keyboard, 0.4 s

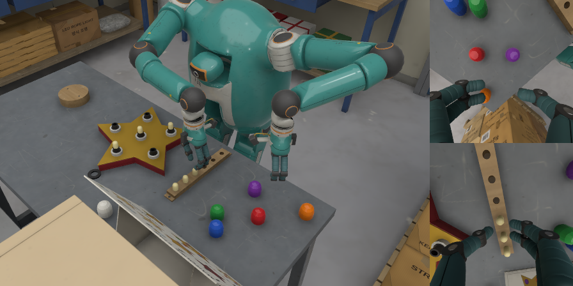R -51 866 901, 0 100 0, 65 0 -76, 27, tips 0 -22 145, 12 22 146, -12 22 147. L 186 804 805, 1 100 1, 2 -1 100, 48, tips 0 33 129, 12 -32 131, -12 -32 131. Base. Camera 948, 1 66 75, 100 -1 0

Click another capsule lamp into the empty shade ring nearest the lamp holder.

R> d2 f7
